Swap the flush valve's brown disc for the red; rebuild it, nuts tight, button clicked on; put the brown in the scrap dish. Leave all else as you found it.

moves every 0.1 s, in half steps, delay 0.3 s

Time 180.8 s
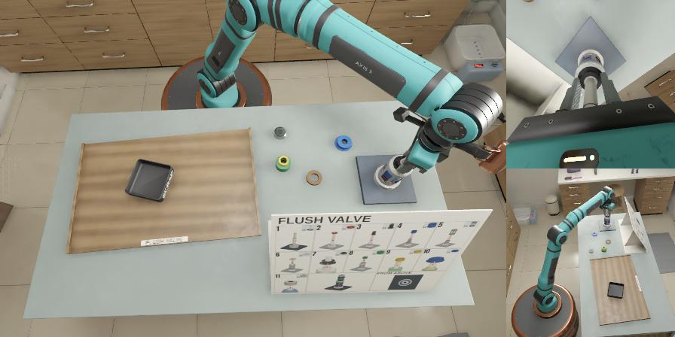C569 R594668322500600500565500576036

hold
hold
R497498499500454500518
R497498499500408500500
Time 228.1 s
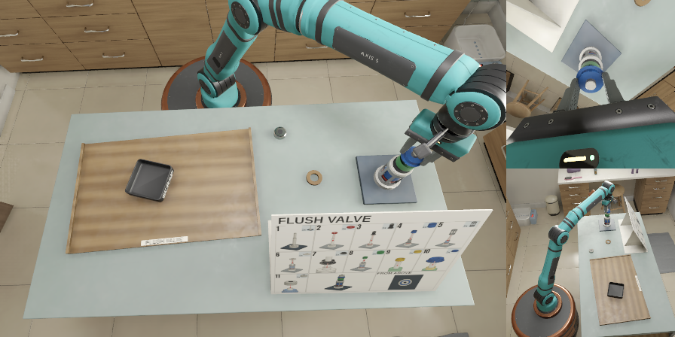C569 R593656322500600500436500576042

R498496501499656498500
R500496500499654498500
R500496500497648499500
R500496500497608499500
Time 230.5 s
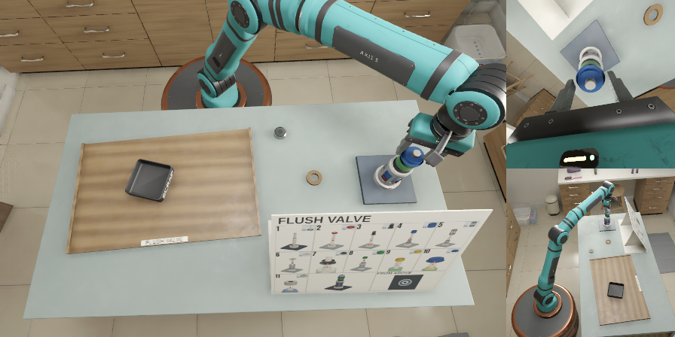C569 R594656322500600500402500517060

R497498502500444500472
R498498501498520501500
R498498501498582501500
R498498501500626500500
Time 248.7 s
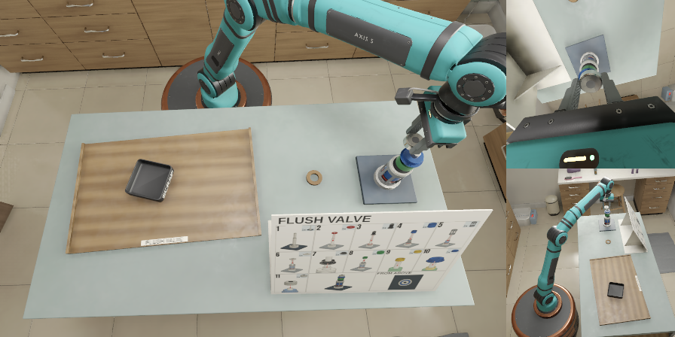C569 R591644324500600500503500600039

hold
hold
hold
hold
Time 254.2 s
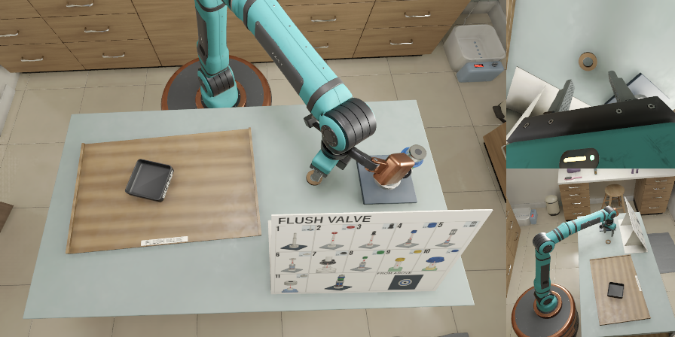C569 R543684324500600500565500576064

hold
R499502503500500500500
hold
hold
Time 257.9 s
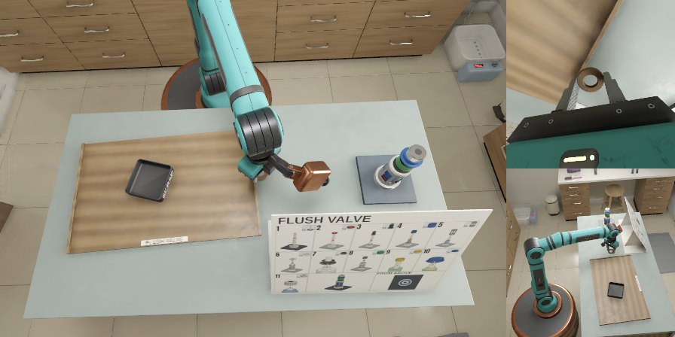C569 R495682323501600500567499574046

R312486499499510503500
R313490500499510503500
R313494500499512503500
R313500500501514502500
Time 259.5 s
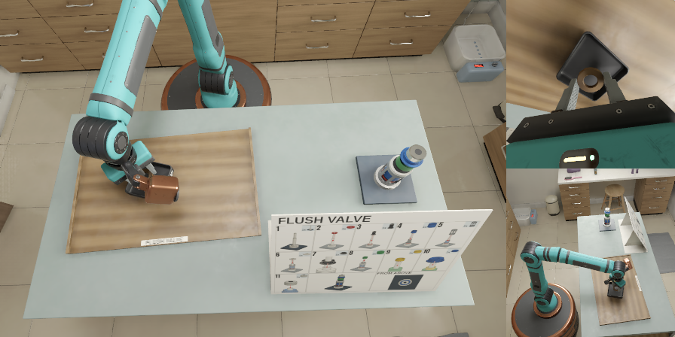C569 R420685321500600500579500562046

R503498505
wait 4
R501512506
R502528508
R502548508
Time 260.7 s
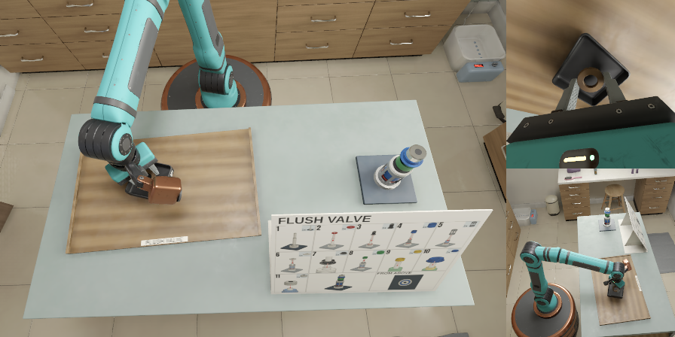C569 R420691322500600500579500562046

R499508503
hold
hold
hold
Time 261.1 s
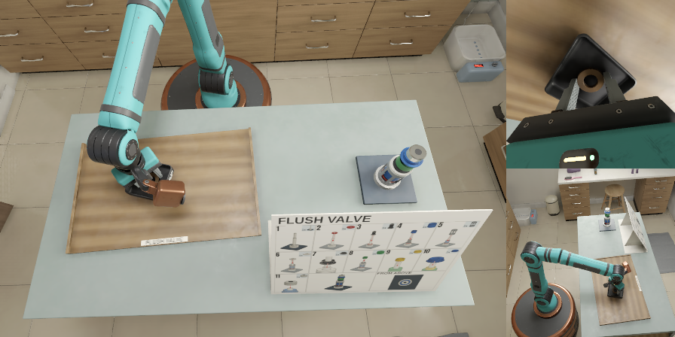C569 R421696322500600500579500562046

R501498502500500500511
hold
hold
hold
R500492504
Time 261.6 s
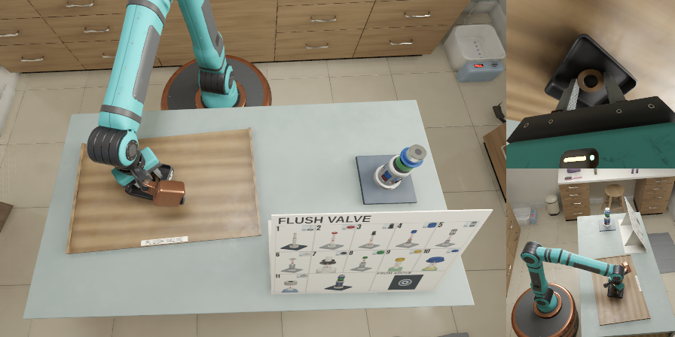C569 R421696322500600500579500562057

R500474504
R500448504
R502408511
R505372523500500500533
R511356549
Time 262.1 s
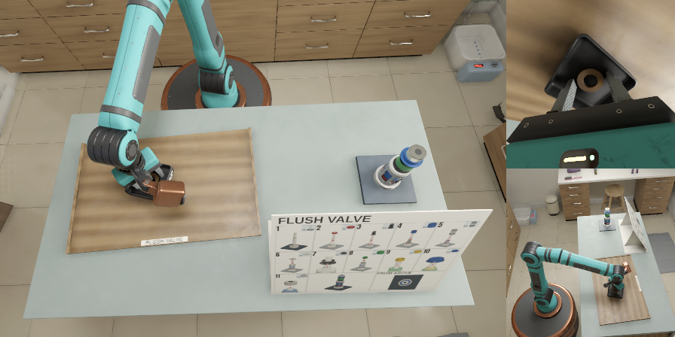C569 R421695322500600500579500562057

R517358574
R517384583
R516416572
R511450549
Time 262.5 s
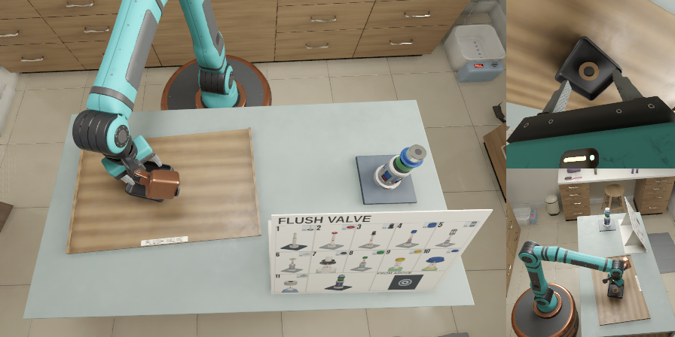C569 R421677326500600500579500562090

hold
hold
hold
R500496504
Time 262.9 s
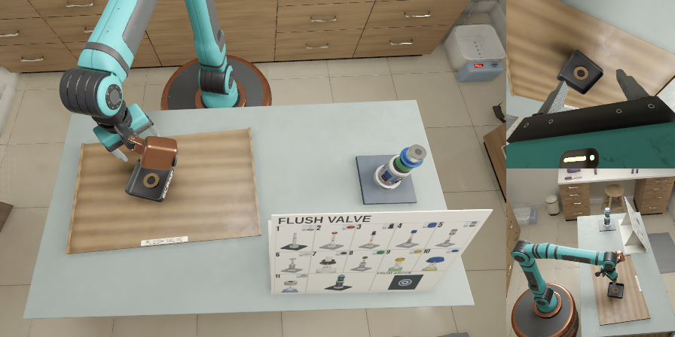C569 R424664336500600500579500562090

hold
hold
hold
hold
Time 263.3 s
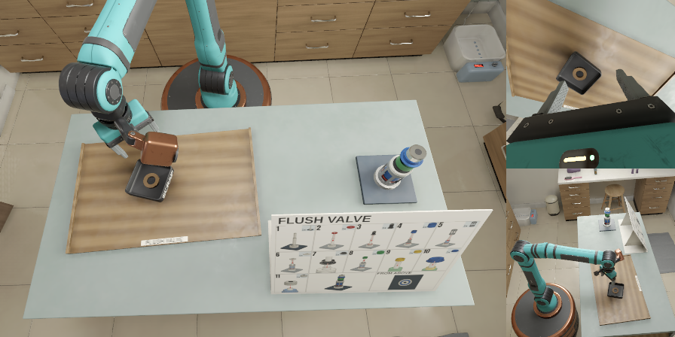C569 R424664337500600500579500562090

hold
hold
hold
hold
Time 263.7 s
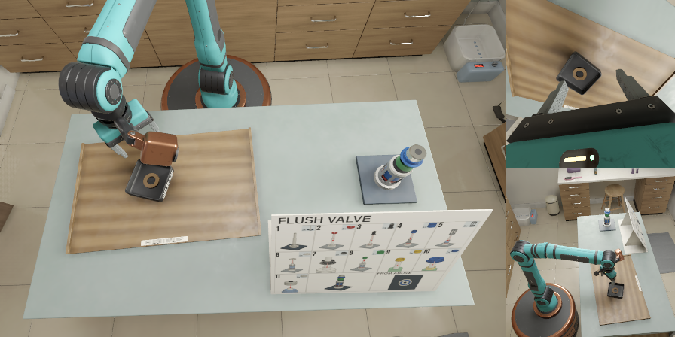C569 R424664337500600500579500562090

hold
hold
hold
hold
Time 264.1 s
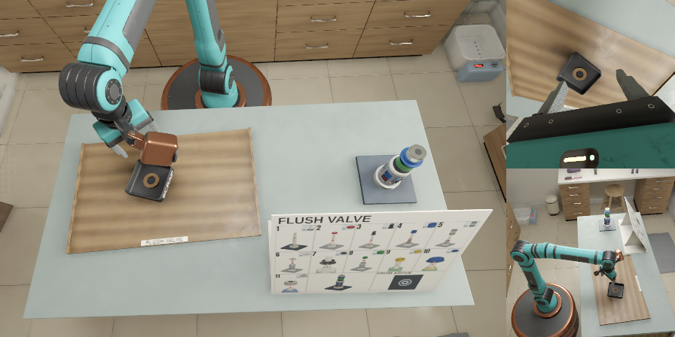C569 R424664337500600500579500562090

done
